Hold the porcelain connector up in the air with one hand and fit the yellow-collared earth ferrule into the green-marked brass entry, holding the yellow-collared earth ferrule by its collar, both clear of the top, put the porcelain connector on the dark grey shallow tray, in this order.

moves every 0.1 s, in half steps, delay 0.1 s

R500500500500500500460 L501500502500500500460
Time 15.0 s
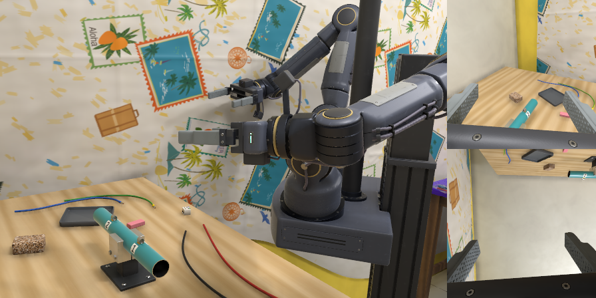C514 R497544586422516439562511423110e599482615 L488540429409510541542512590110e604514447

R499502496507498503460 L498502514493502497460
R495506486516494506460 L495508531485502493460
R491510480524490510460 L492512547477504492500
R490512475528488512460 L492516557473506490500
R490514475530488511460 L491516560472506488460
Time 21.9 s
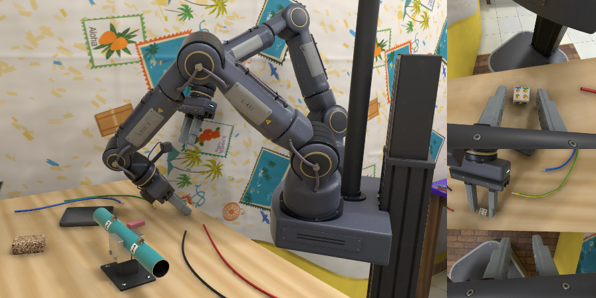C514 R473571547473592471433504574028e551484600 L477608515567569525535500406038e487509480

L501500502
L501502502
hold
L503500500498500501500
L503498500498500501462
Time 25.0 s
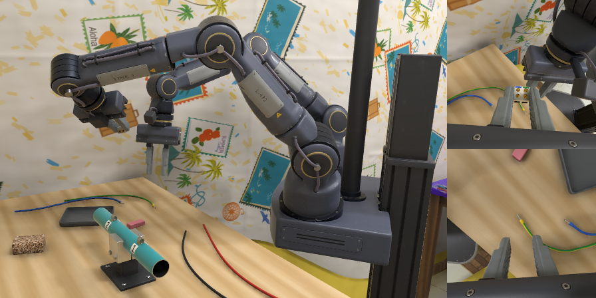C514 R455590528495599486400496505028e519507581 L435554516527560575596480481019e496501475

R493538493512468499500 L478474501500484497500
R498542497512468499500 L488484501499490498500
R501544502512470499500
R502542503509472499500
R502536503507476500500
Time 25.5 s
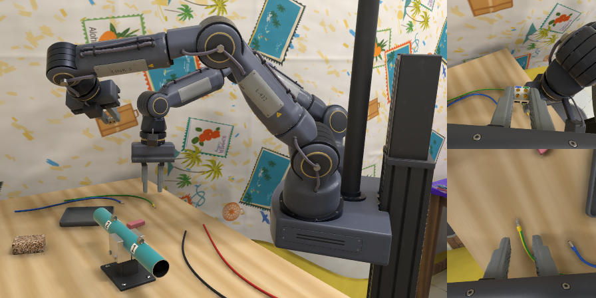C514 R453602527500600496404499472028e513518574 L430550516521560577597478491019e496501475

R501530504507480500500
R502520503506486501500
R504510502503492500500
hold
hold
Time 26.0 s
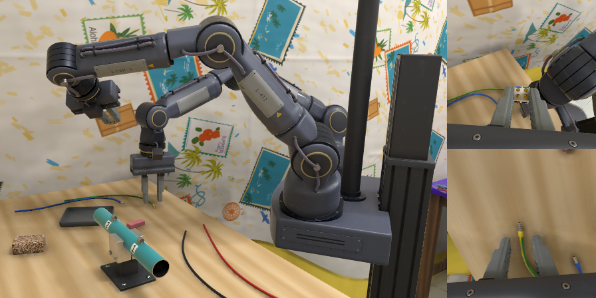C514 R453608527500600501408500461028e511521572 L430550516521560577597478491019e496501475

hold
R501500502
R501504502
R503508500498502501500
R503508500
R501508502
R501508502
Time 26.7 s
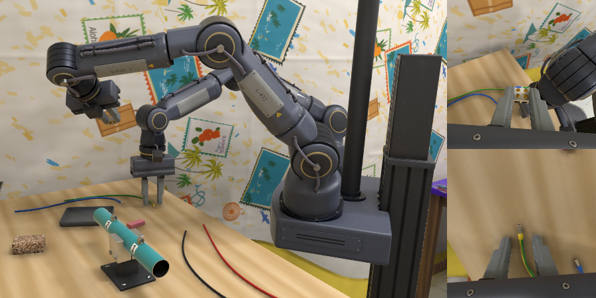C514 R453610527500600500408500462028e511522572 L430550516521560577597478491019e496501475

R503508500
R504510502
R503498500
hold
hold
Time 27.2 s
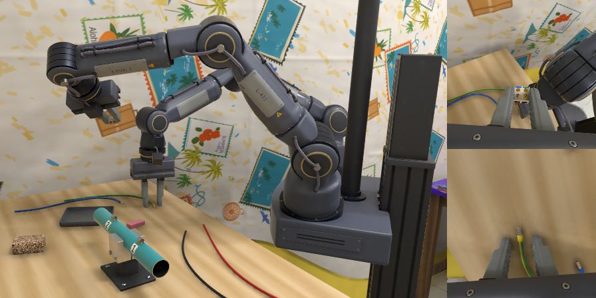C514 R453611527500600500407500462028e511522572 L431550516521560577597478491019e496501475

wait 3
R502498503
R502498503500500500472
hold
hold
R503498500
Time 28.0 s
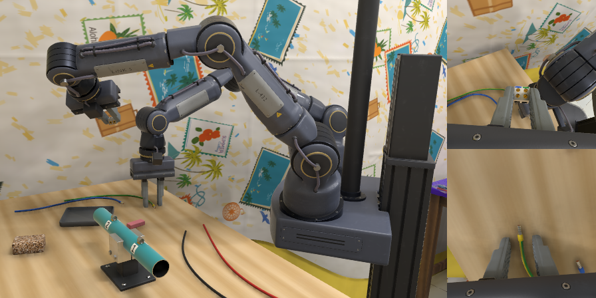C514 R453611527500600500407500462028e511522572 L430550516521560577597478491019e496501475

hold
hold
hold
hold
R499468506
R497434510500502503500
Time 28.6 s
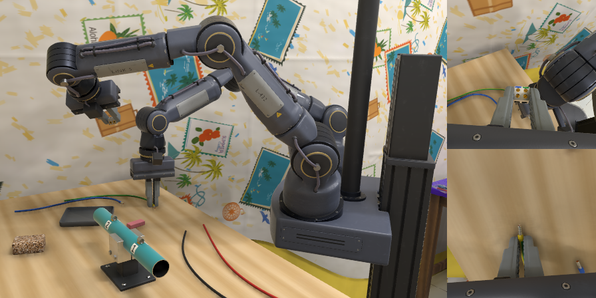C514 R453611527500600500408500462006e511522572 L430550516521560577597478491019e496501475

R495412513500506507500
R493404517499510513500
R490400517500512517500
R490400517501514519500
R490402517499514520500
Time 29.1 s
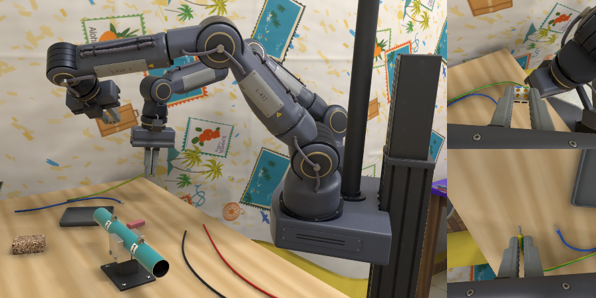C514 R450588531490600500406491469006e518510576 L431550516521560577597478491019e496501475

R487396519499514520500
R485398520501516522500
R481402518499518523500
R472420515499518526500
R459438515500520527500
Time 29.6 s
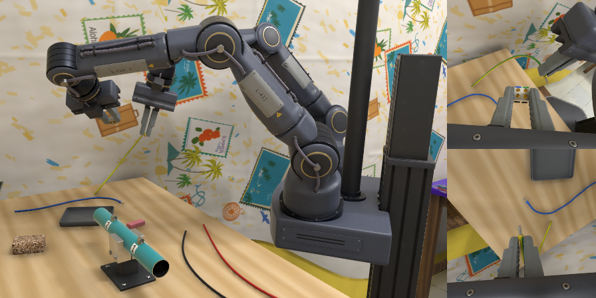C514 R446561535471596502406472483006e528498578 L431550516521560577597478491019e496501475

R452460505500520527500
R449476494501518526500
R461488473499514520500
R479494456499510513500
R492498457500506510500
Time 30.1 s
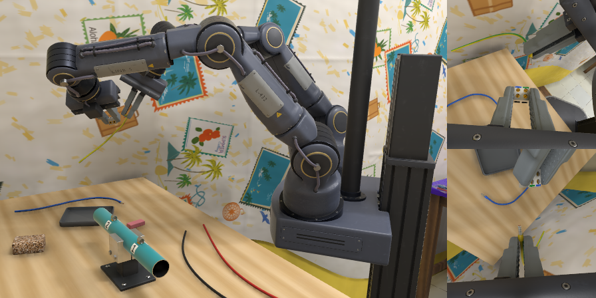C514 R433551533451586509413450500006e528501569 L430550516521560577597478491019e496501475

R498500470
R502500486
R502500496
R503498500
hold
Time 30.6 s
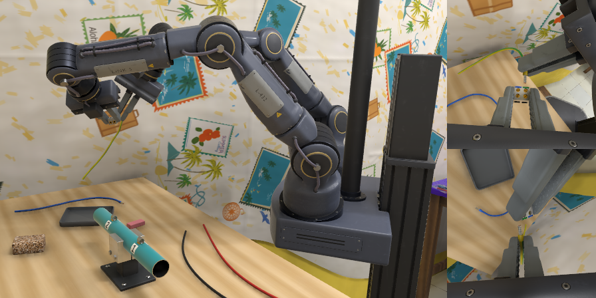C514 R432551527448585510415448501006e527503566 L430550516521560577597478491019e496501475

hold
hold
hold
hold
hold
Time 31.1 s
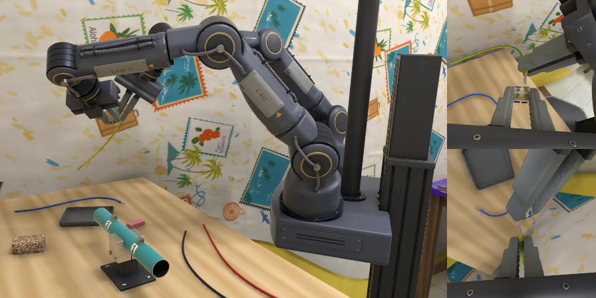C514 R432551527448585510415448501006e527503566 L430550516521560577597478491019e496501475

hold
hold
hold
hold
hold
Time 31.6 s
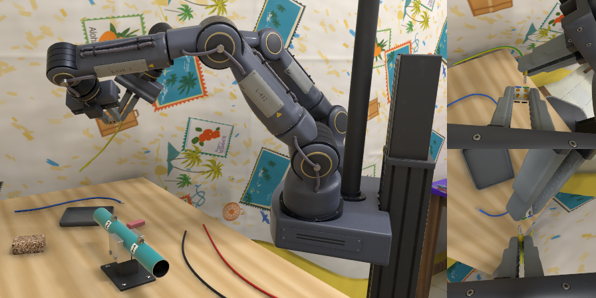C514 R432551527448585510415448501006e527503566 L430550516521560577597478491019e496501475

hold
hold
R502498499503500500500
R502496496507500500500
R504496492510500500500
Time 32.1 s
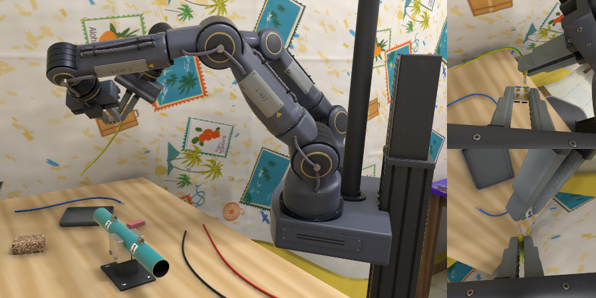C514 R432551527448585511415448501006e527503565 L431550516521560577597478491019e496501475

R504498492
R503498493
R502498496
R502500496
R503500498
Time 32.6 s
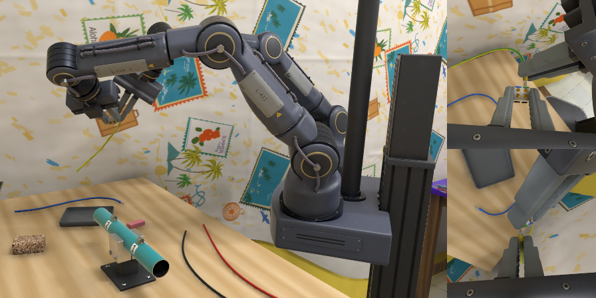C514 R432550525448584514415448498006e526505562 L430550516521560577597478491019e496501475

hold
hold
R501498502
hold
R503498500
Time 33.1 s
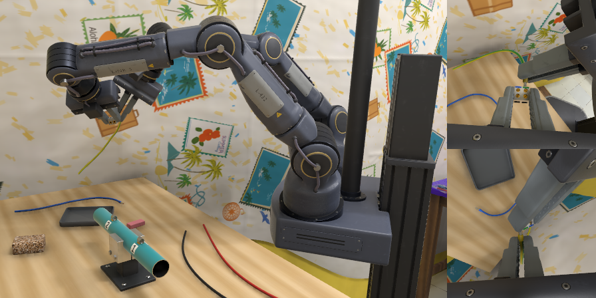C514 R432551524448584514415448498006e526506561 L430550516521560577597478491019e496501475

R503496500
R504496499
R504498499
hold
R503500500
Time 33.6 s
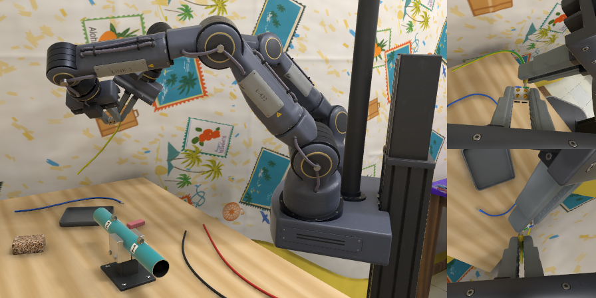C514 R432551524448584514415448498006e526506561 L430550516521560577597478491019e496501475

hold
R501500502
R500498500
R502498496
R503498493
R503498490
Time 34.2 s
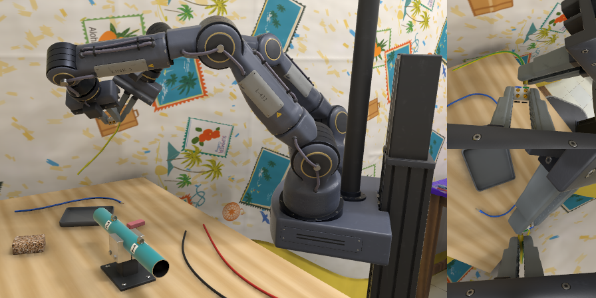C514 R432551523448584514415448498006e526507560 L430550516521560577597478491019e496501475

R503500490
R502500489
R502500489
R503500490
R504500488
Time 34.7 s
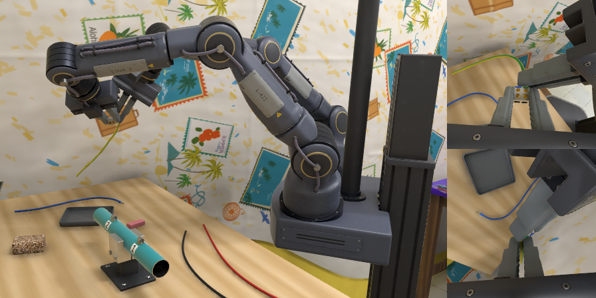C514 R431551521448584515415448498006e525509558 L430550516521561577597478492019e496501475

R502500486
R503500483
R503498505 L502498503500500500500
R505498507498498501500
L503498505
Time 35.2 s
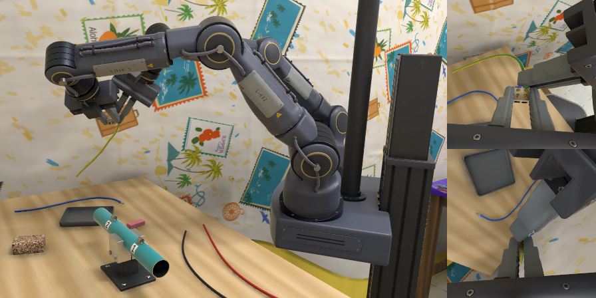C514 R431551520448584515415448498006e525509558 L430550515521561576597478492019e496501475

hold
hold
hold
R503498500500500500510
R503498500497500500507
hold
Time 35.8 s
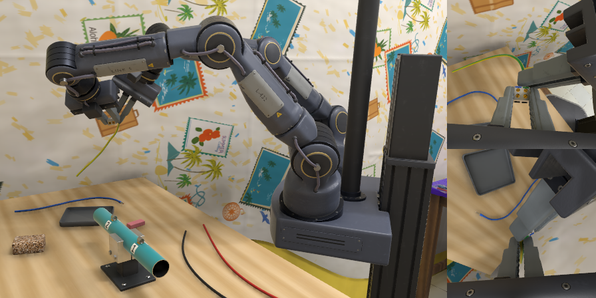C514 R431551520448584515415448498006e525509558 L430550515520561576597478492019e496501475

hold
hold
hold
hold
R514482500503500500500
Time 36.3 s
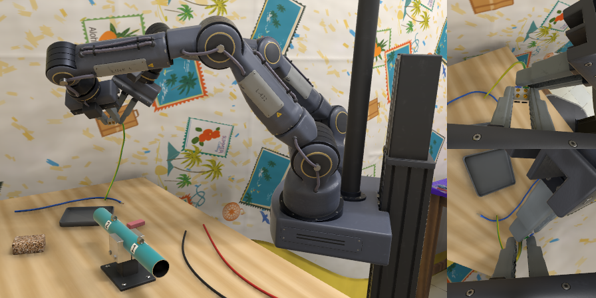C514 R431551520448584514415448499013e525509558 L430550515520561576597478492019e496501475

R526466499504498502500
R537454503506494505500
R545452512510490507500 L498496501500498500500
R543466523513484511500 L470494499501490502500
R536484533514480512527 L437492498500480503500
